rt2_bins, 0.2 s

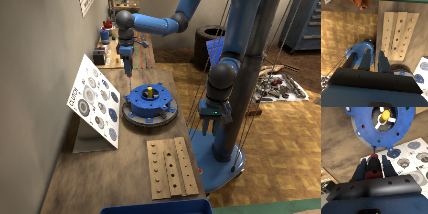R 507 72 243, 0 0 -100, 16 99 0, 43. L 223 472 202, 1 2 -100, 99 -14 1, 24. Base. Camera 458 990 742, -9 -78 -63, -99 10 1

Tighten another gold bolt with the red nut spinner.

0 128 128 128 128 128 218 138 128 128 128 128 128 128 189 128 128 128
